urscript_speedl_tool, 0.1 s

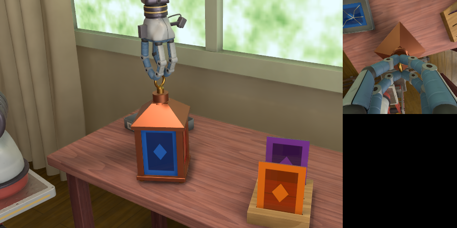R -47 357 1086, 0 100 0, 61 0 -79, 0, tips 19 -7 146, 18 5 146, -18 9 146, -18 -4 145. Base. Camera 658, -2 40 92, 100 4 0

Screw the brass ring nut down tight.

speedl(in_tool([-0.003, -0.008, -0.001, -0.01, -0.02, 0.36]), a=5)
rq_move(255)
set_thumb([0.000, 0.000, 0.000])
set_index([0.000, 0.000, 0.000])
set_middle([0.000, 0.000, 0.000])
set_ring([0.000, 0.000, 0.000])
set_base([0.000, 0.000, 0.00])
